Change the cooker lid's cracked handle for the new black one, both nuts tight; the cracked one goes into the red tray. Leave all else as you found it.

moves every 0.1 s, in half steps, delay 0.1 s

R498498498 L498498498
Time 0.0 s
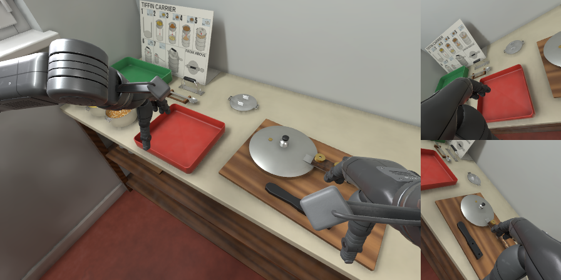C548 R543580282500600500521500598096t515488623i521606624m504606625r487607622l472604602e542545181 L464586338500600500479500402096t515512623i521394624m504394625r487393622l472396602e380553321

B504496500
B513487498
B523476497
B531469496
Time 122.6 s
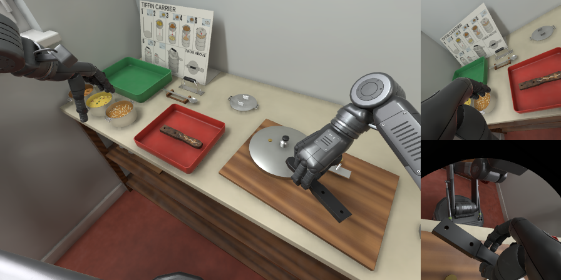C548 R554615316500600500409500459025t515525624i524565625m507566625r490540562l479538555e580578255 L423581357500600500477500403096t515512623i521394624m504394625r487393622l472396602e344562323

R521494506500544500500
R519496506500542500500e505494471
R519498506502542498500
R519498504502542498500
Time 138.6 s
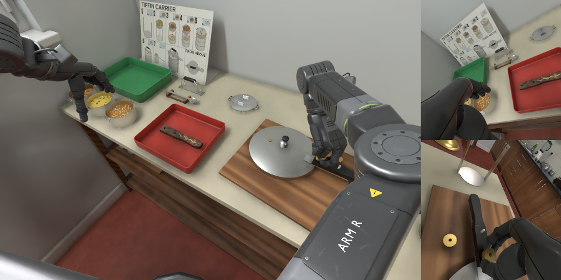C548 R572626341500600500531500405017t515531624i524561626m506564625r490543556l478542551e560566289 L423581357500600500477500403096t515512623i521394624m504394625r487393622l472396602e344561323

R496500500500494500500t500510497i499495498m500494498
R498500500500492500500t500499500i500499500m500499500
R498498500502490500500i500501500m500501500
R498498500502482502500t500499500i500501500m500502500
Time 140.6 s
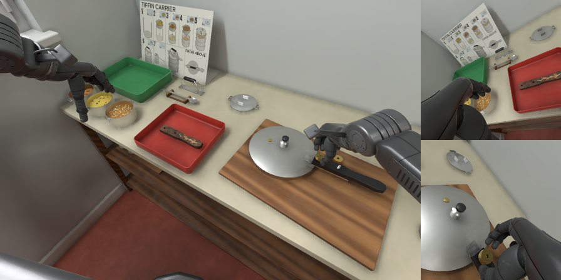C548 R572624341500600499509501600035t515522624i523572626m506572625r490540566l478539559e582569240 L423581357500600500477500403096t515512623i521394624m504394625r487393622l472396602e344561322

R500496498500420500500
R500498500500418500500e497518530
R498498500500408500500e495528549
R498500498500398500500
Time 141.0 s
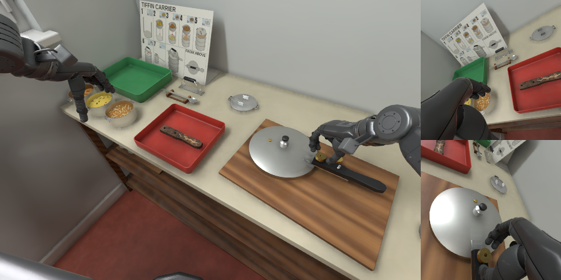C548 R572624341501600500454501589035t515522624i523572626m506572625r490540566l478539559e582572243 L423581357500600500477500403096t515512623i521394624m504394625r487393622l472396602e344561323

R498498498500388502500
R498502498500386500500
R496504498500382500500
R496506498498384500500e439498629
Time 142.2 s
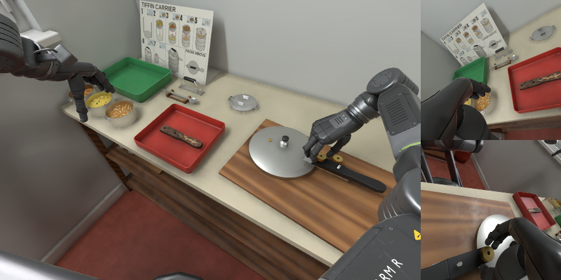C548 R572626341500600500401500485032t515523624i523570626m506570625r490540566l478539559e570575278 L423581357500600500477500403096t515512623i521394624m504394625r487393622l472396602e344561323

R499498494500510500500t500505500i500494500m500495500
R498498496500510500500t500506500i500494500m500495500
R498498498500510500500t500506500i500496500m500495500
R500498498500510500500t500505500i500499500m500501500
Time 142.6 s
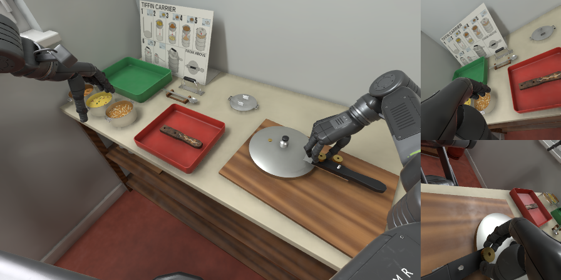C548 R572626340500600500400500492021t515528625i524564626m506565626r490540566l478539559e572575275 L423581357500600500477500403096t515512623i521394624m504394625r487393622l472396602e344561323

R500498498500518500500t501508497i499494498m500497498r500500499
R500500498500550498500t502515495i499490497m500492497r500500497l501501498e525494447
R500498498500588498500t503521492i498487495m499488495
R500496498502610500500m499490496r500500497l501501497
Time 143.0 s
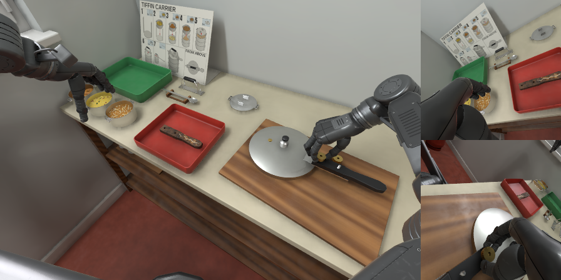C548 R572626341501600499401501517018t515530624i524563626m507564625r490540564l479540558e575575269 L423581357500600500477500403096t515512623i521394624m504394625r487393622l472396602e344561323

R500498498502614502500i498487496m499489496r500500497e533494388
R500496498504608502500i498487496m500490496l500500498
R500496498502602500500r500500497l500500498
R498498498502594500500
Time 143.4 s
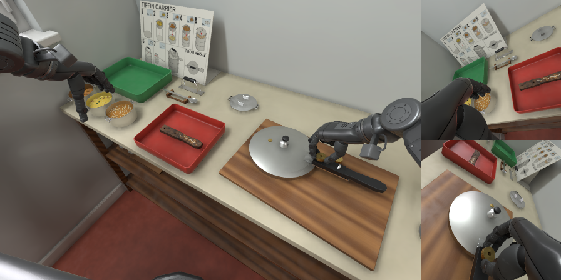C548 R572626340500600499440501580017t514531624i525562626m506563625r490540561l479540555e581574248 L423581357500600500477500403096t515512623i521394624m504394625r487393622l472396602e344561322

R498496500502586500500r500501497l500501498
R498496500502582500500
R498496498502584500500r500501498l500501498
R498496498502584500500
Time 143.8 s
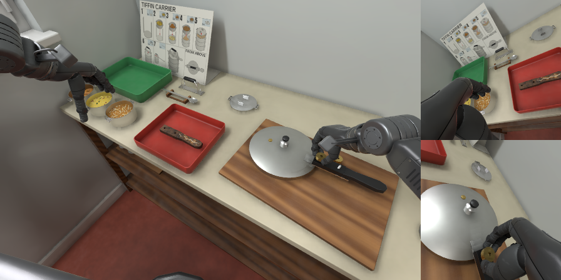C548 R572626340500600500496500600017t514530624i525562626m506563625r490541558l478541553e583574239 L423581357500600500477500403096t515512623i521394624m504394625r487393622l472396602e344561322

R500498500500588500500
R500498500500598500500t504521493r500501499l500501499
R500496500500608500500
R500496500500614498500
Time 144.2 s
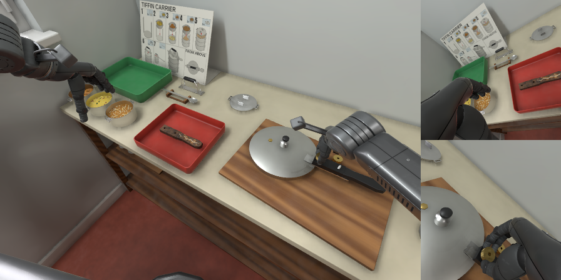C548 R572626340500600500557500582017t515530624i525562626m506563625r490542557l478542552e582573243 L423581357500600500477500403096t515512623i521394624m504394625r487393622l472396602e344561322

R498498500500616498500r500501499e474480601
R498498500500616500500e466474604
R500496498500616500500
R500496498498616500500e454488599
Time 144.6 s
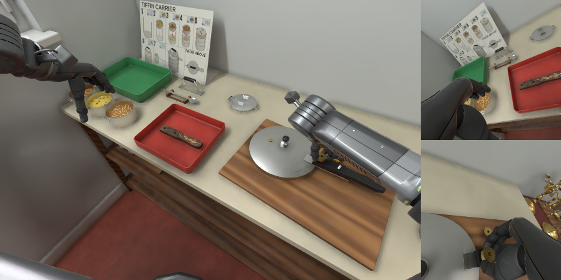C548 R572626340500600501599500517017t515530624i525561626m506563625r490543556l478542551e578569260 L423581357500600500477500403096t515512623i521394624m504394625r487393622l472396602e344561323

R498498498498616500500e447474592
R498498498498614500500e442466584
R498498498500614500500e441470576
R498498498500614500500e446490566
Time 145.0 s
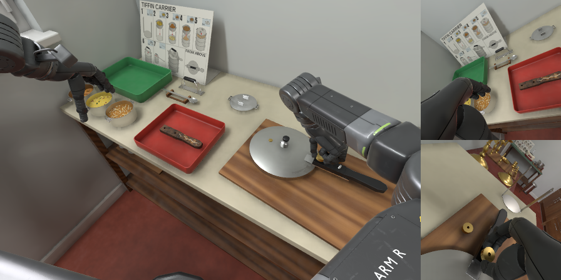C548 R572626340500600500580500441017t515530624i525562626m506563625r490543556l478542551e568565278 L423581357500600500477500403096t515512623i521394624m504394625r487393622l472396602e344561323

R498496498500606500500e453500553
R498498498500566500500
hold
hold
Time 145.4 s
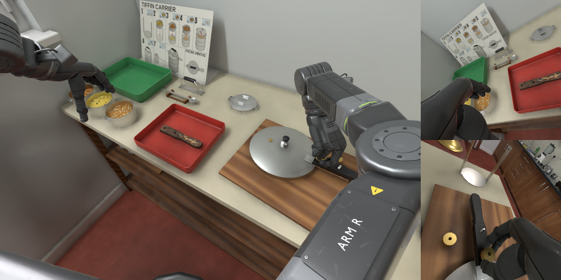C548 R572626341501600500533499406017t515530624i525562626m506563625r490543556l478542551e559563289 L423581357500600500477500403096t515512623i521394624m504394625r487393622l472396602e344561322

hold
Rt504520493i497488496m500492497
R500496498500496500500t502510497i498494498m500496498
R500496498500492500500t499500500i501500500m499500500
R498496498502490500500t500499500i500501500m500501500
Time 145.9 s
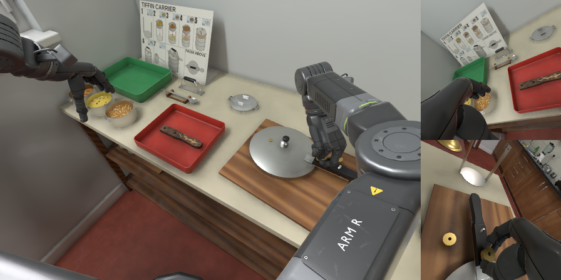C548 R572626340500600500534499406018t515530624i524562626m507563625r490543556l478542551e559564289 L423581357500600500477500403096t515512623i521394624m504394625r487393622l472396602e344561322

R498496498502484500500t500499500i500501500m500502500
R500494498500450500500t500498500i500502500m500502500
R500492498500412500500t500497500i500503500m500503500e524472463
R500490498500388500500t500493500i500509499m500507500r500498503l500499501e535464444
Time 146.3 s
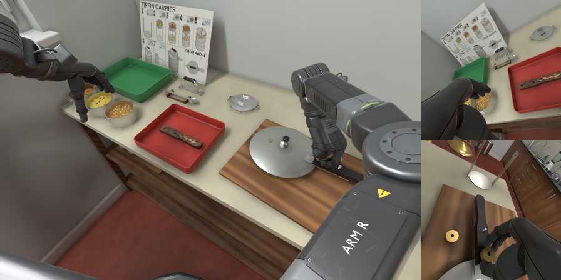C548 R572626341500600500549500413022t515528624i525565626m506565625r490543556l478542551e561562287 L423581357500600500477500403096t515512623i521394624m504394625r487393622l472396602e344561322

R498490498500384500500t500495500i499507499r500498506l501497503e538472436
R500492498500384500500m500504500r500498506l501497505e545484423
R498498498500384500500i499501500r500500503l501498505e550504415
R498498498500386500500r500500502
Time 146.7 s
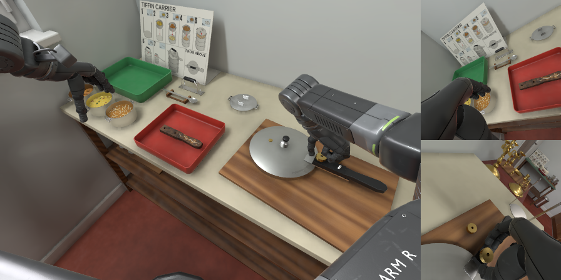C548 R572625341500600500597500475035t515522624i524572625m506572625r490540561l479540554e569556273 L423581357500600500477500403096t515512623i521394624m504394625r487393622l472396602e344561322

R500498498500386500500r500500502l500500503
R500496498500384500500r500499503
R500496498500386500500r500500502
R500498498502392500500r500500502l500500501
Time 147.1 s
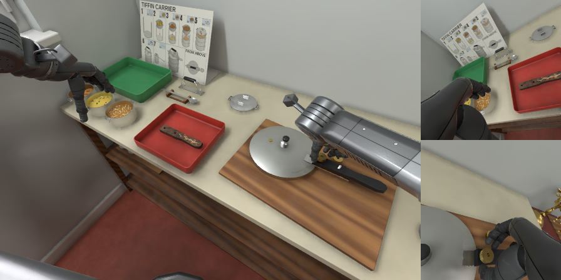C548 R572625341500600499585500552035t515522624i524572625m506572625r490540564l479539558e578561254 L423581357500600500477500403096t515512623i521394624m504394625r487393622l472396602e344561323

R500498498502398500500
R500498498500406502500e507520453
R502498498500414502500
R502496500502420502500
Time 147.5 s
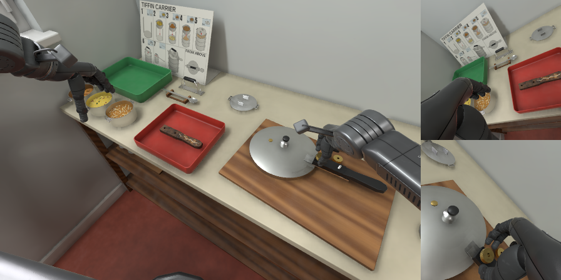C548 R571625340501600499529501596035t515522624i524572625m506572625r490540566l478539559e582568241 L423581357500600500477500403096t515512623i521394624m504394625r487393622l472396602e344561323

R502496500502420502500
R500496500500418500500
R500498500500416500500
R498498500500406500500
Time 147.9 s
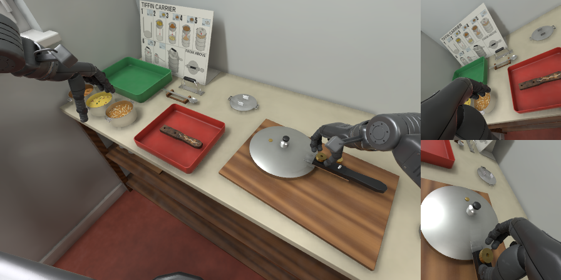C548 R572625340501600500473500596035t515522624i524572625m506572625r490540566l478539559e582570240 L424581357500600500477500403096t515512623i521394624m504394625r487393622l472396602e344561323

R500498498500396500500e489538573
R498500498500388500500
R498506496498382500500
R496506500500380500500
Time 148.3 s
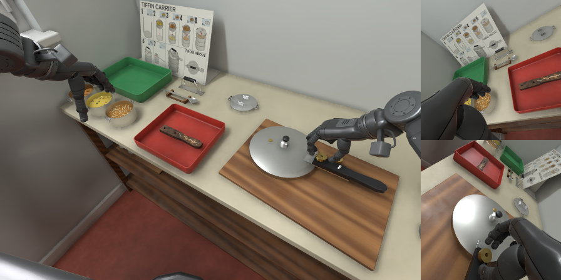C548 R572625340501600500419501558035t515522624i524572625m506572625r490540566l478539559e580575254 L424581357500600500477500403096t515512623i521394624m504394625r487393622l472396602e344561322

R496504500500386500500e444496622
R496500498500420500500
R498494498498462498500
hold
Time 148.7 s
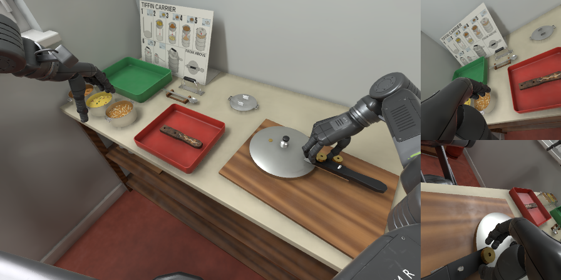C548 R571627341499600501401499488035t515522624i524572625m506572625r490540566l478539559e571576275 L423581358500600500478500403096t515512623i521394624m504394625r487393622l472396602e344561322

hold
hold
R500498498500504498500t500504500i500496500m500496500
R502498498500508498500t500505500
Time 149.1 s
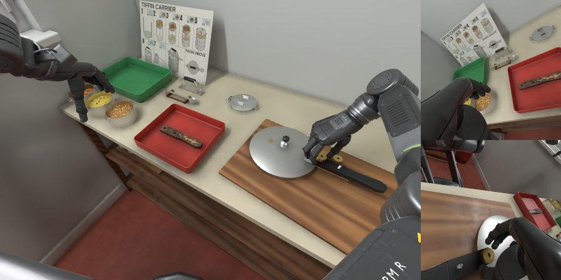C548 R572626340500600500401500484035t515522624i524572625m506572625r490540566l478539559e570575277 L423581357500600500477500403096t515512623i521394624m504394625r487393622l472396602e344561322

R502498498502510500500i500496500m500495500
R500498498502510500500t500504500i500496500m500495500
R500498496500510500500t500504500i500496500m500495500
R500496496500510500500t500504500i500496500m500495500
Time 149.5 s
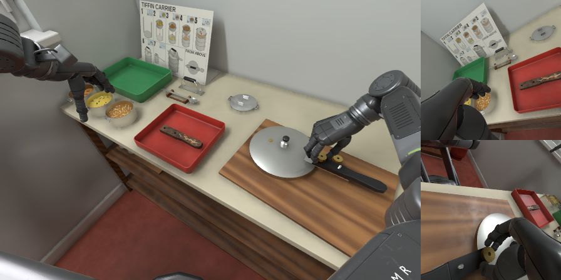C548 R572626340501600500401501490025t515527624i524567625m506566625r490540566l478539559e572575275 L423581357500600500477500403096t515512623i521394624m504394625r487393622l472396602e344561322

R500496498500510500500t500504500i500496500m500501500
R500498498500518500500t500499500i500495500
R500498498500550500500t500505498i500498499m500496498
R500498498502588500500t501512496i499495498m500491497r500500498l501501498e543498407
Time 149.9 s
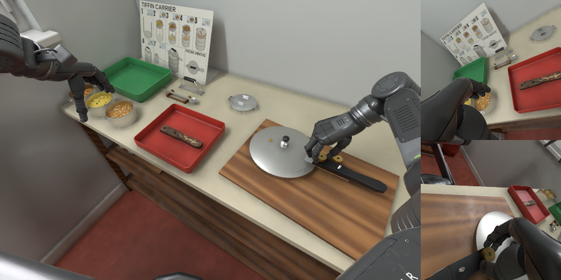C548 R572626340501600500400500498021t515529625i524564626m506566626r490540566l478539559e573576272 L423581357500600500477500403096t515512623i521394624m504394625r487393622l472396602e344561322

R500498498502610500500t502520494i498492497m500489496r500500497
R500496498502614500500t503520494i498490497m499489496l501500497
R500496498502608500500m499489496r500500497l500500498e522494401
R498496498504602500500r500500497l500500498
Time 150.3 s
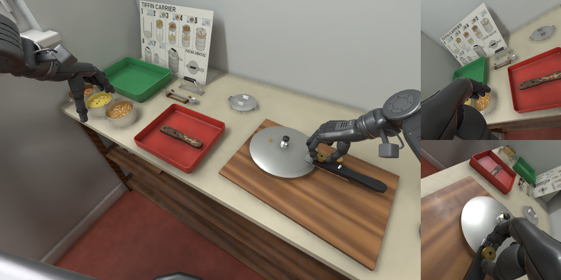C548 R572626340501600499421502561017t515532624i524564625m506565625r490540563l479540557e581575253 L423581357500600500477500403096t515512623i521394624m504394625r487393622l472396602e344561323

R498496500504594500500t502518494l500500498
R498496500502590502500r500500497l501501498
R498496500502586502500
R498496498502586500500r500501497l500501498e501488488
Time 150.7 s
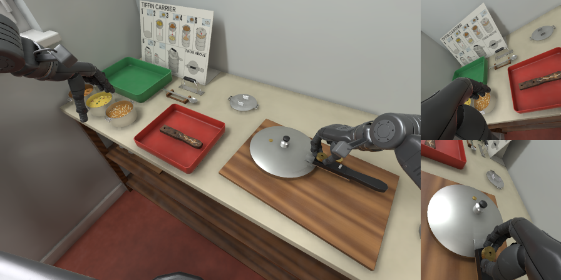C548 R572626340501600499476501597017t515532624i524564625m506564625r491540560l479540555e583575240 L423581357500600500477500403096t515512623i521394624m504394625r487393622l472396602e344561323

R498496498502584500500
R498496498500588500500
R500496500500600500500r499501498l500501498
R500496500500610500500
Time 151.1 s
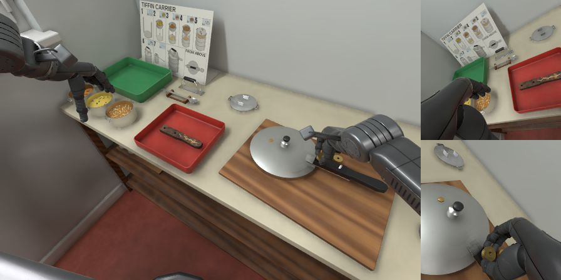C548 R572626340500600500534500594017t515532624i524564625m506564625r491541558l479541553e583573240 L423581357500600500477500403096t515512623i521394624m504394625r487393622l472396602e344561323

R500496500502616500500
R498496500500616498500r500502499
R498496500500616498500e466482604
R498496498500614500500
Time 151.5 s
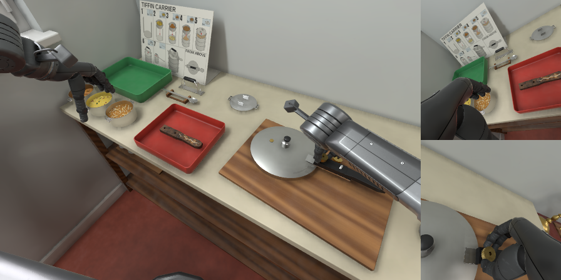C548 R572626340500600500590500543017t515532624i524563625m506564625r490542556l478542551e580570256 L423581357500600500477500403096t515512623i521394624m504394625r487393622l472396602e344561323

R498496498500614500500e457492593
R498498498498614500500e449482592
R498498498498614500500e442460582
R498496496500614500500e443468574
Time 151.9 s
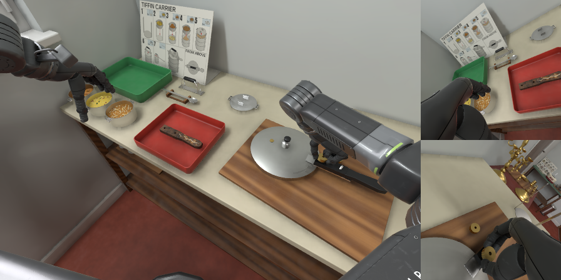C548 R572626340500600500594500465017t515532624i524563625m506564625r490543556l478542551e571568274 L423581357500600500477500403096t515512623i521394624m504394625r487393622l472396602e344561323

R498496498500614500500e446486564
R498496498500600500500
R498496498500562500500
Re489502513
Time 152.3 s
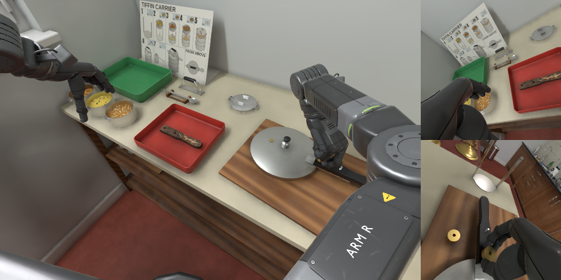C548 R572626340500600500543500410017t515532624i524563625m506564625r490543556l478542551e561564287 L423581357500600500477500403096t515512623i521394624m504394625r487393622l472396602e344561323

hold
hold
R500496498502496500500t502516494i498491497m500490496
R500496500502492500500t501507498i499496499m500495499
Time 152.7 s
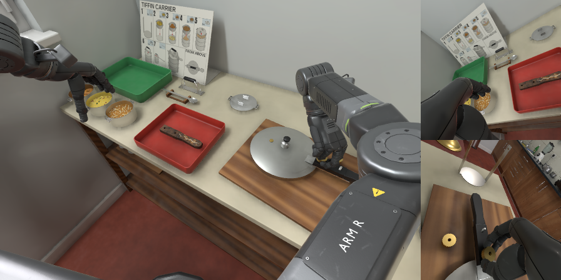C548 R572626340500600500533499406017t515532624i524563625m506564625r490543556l478542551e560564288 L423581357500600500477500403096t515512623i521394624m504394625r487393622l472396602e344561322

R500496500500490500500t500499500i500501500m500501500
R498496498500482500500t500499500
R498494498500448500500t500499500i500502500m500502500
R500492498500412500500t500498500i500502500m500502500
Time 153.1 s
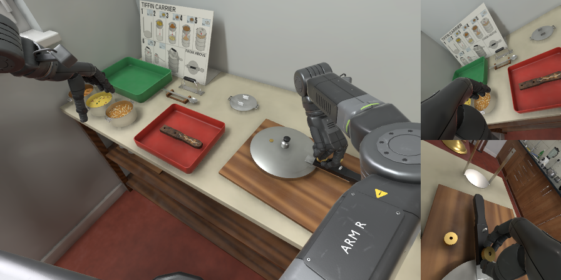C548 R572626340500600500541500409021t515530624i524565625m506566626r490543556l478542551e561564288 L423581357500600500477500403096t515512623i521394624m504394625r487393622l472396602e344561323

R500490498500390500500t500496500i500503500m500504500e535468444
R500490498500384500500t499492500i500505500m500506499r500498504l500498504e536468434
R500492498500384500500t500494500m500504500l500499503
R498496498500386500500t500496500r500498507l501498506
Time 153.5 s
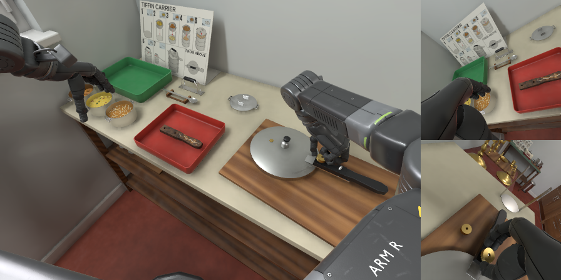C548 R572625340500600500590500456029t515526624i524569625m506570625r490543556l478541552e567558277 L423581357500600500477500403096t515512623i521394624m504394625r487393622l472396602e344561322

R498500496500386500500m501500500r500500504l500500503e551526408
R500498498500384500500r500500503l500500503
R500498498500384500500r500500502l500500502
R500496498502386500500r500500502
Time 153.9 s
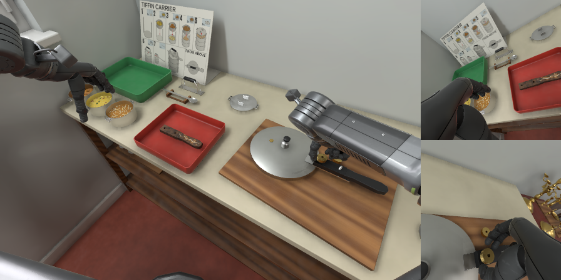C548 R572625340500600499594500534035t515522624i524571625m506572625r490541563l478540557e577561259 L423581357500600500477500403096t515512623i521394624m504394625r487393622l472396602e344561323

R500496498502392500500r500500502e520530418
R500496498502398500500r500500502l500500501
R500496498500408502500
R502498498500416502500r500499501
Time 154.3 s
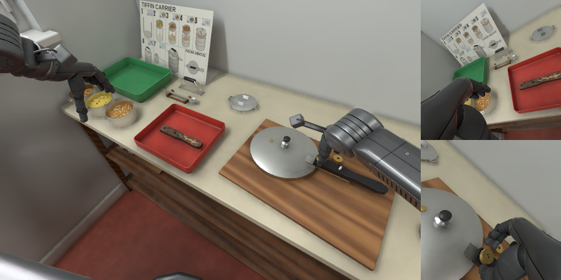C548 R572625340501600500543500590035t515522624i524571625m507572625r490541565l478540559e582567242 L423581357500600500477500403096t515512623i521394624m504394625r487393622l472396602e344561323

R502498500500420502500l501499501
R502498500500420502500
R500496500500420500500
R500496500502416500500e497522530
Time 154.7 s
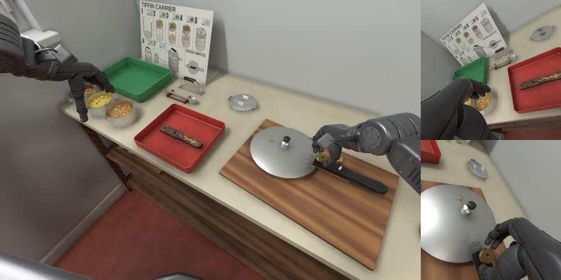C548 R572625340501600499487501599035t515522624i524571625m507572625r490540566l479539560e582570239 L423581357500600500477500403096t515512623i521394624m504394625r487393622l472396602e344561323

R498496498500408500500e495532551
R498500498500396500500
R498500498500388500500
R498504498500384500500
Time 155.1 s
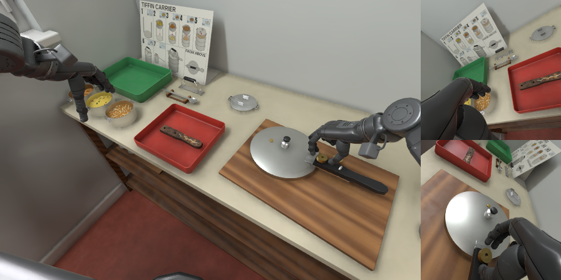C548 R572625340501600500431501572035t515522624i524571625m507572625r490540566l479539560e581575249 L424581357500600500477500403096t515512623i521394624m504394625r487393622l472396602e344561322

R498504500500382500500
R496504500500386500500e444496624
R496500498498420498500
R498496498498462498500
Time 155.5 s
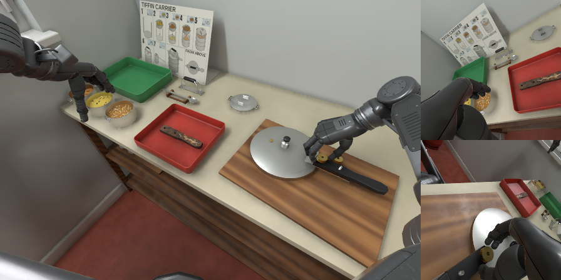C548 R572626340499600501400499500035t515522624i524571625m507572625r490540566l479539560e574576271 L424581357500600500478500403096t515512623i521394624m504394625r487393622l472396602e344561322

hold
hold
hold
R500498498500500498500
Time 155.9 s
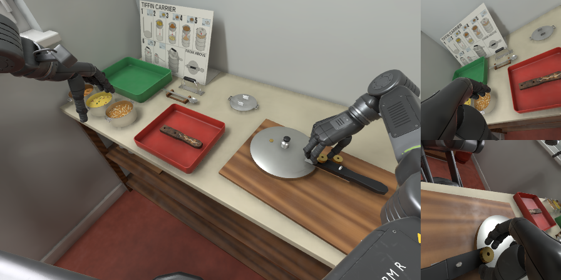C548 R572626340499600500401499484035t515522624i524571625m507572625r490540566l479539560e571576277 L423581357500600500477500403096t515512623i521394624m504394625r487393622l472396602e344561322

Rt500501500i500498500m500498500
R500496498500504498500t500504500i500495500m500495500
R500496496500508498500
R499496494500510500500t500504500i500495500m500495500
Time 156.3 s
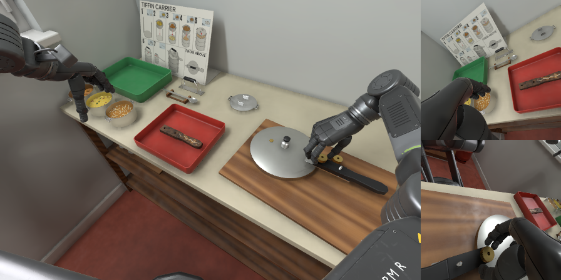C548 R572626340500600500401500485032t515523624i524569625m507570625r490540566l479539560e571575276 L423581357500600500477500403096t515512623i521394624m504394625r487393622l472396602e344561322

R500496496502510500500t500503500i500495500m500495500
R500496496502510500500t500503500i500495500m500495500
R498498498500510500500t500503500i499499500m499500500
R500498498500510500500t500504500
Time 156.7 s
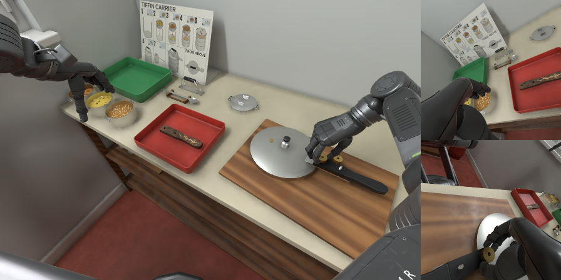C548 R572626340501600500400501491022t515527624i524564626m507565626r490540566l479539560e572575273 L423581357500600500477500403096t515512623i521394624m504394625r487393622l472396602e344561322

R500498498500512500500t500502500i499497499m500497499
R500498498500542500500t501510498i499492498m500492498r500501498l500501498
R498498498500582500500t502517495i499488497m500488496r500500497l500500497
R500498498502606500500t502520493i498488496e543498389
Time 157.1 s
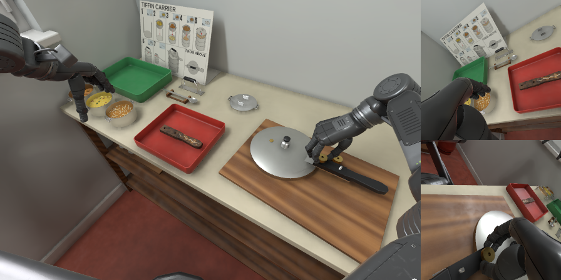C548 R572626340501600500400501506020t515529624i524563626m506564625r490540566l479539559e575576269 L423581357500600500477500403096t515512623i521394624m504394625r487393622l472396602e344561322

R500498498502614500500t502521493i498487496m499489496r500500497l501500497
R500496498502610500500t503520493r500500497
R500496498504602500500r500500497l501501498e516494414
R500496498504596500500r500500497l500500498
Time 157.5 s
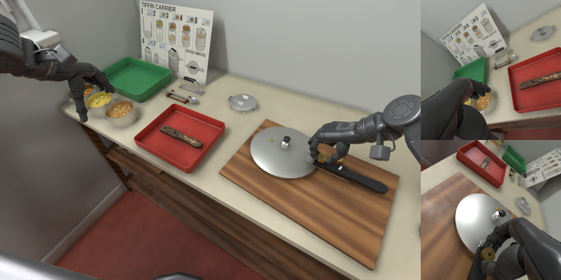C548 R572626340501600499431502572017t514530624i524562625m506563625r490540562l479539556e582576249 L423581357500600500478500403096t515512623i521394624m504394625r487393622l472396602e344562323

R498496498502590500500
R498498498502588500500r500500497l500500498
R498498498502586500500
R498496498502584500500
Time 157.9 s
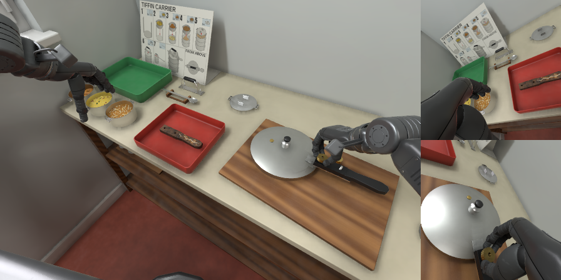C548 R572626340501600499488501599017t514530624i524562625m505563625r491540559l479540553e583575238 L423581357500600500477500403096t515512623i521394624m504394625r487393622l472396602e344562323

R500496498500588500500r499501499l500501499
R498498500500596500500
R498498500500608500500
R498498500502614500500t504520493r500501499l500501499
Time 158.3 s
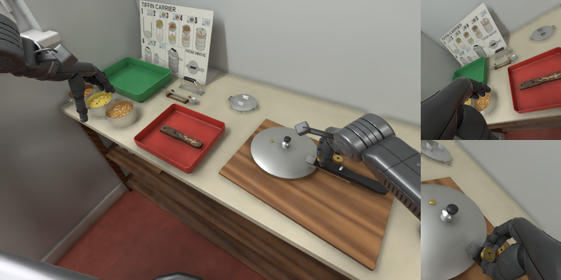C548 R572626339500600499548500588017t514530624i524562625m505562625r490541557l479541552e583574241 L423581357500600500477500403096t515512623i521394624m504394625r487393622l472396602e344562323

R498498500502616500500
R498498498500616500500e470480600
R498498498498614500500i498489496r500502499
R498496498498616500500e456490601
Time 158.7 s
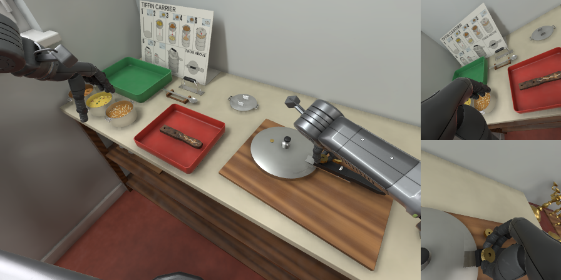C548 R573626340500600501596500528017t514530624i524561625m505562625r490541556l478541551e579571259 L423581357500600500477500403096t515512623i521394624m504394625r487393622l472396602e345562323

R496498498498616500500e451484593
R496498498498614500500e444460584
R496498498500614500500e440452578
R498496498500616500500e443474570
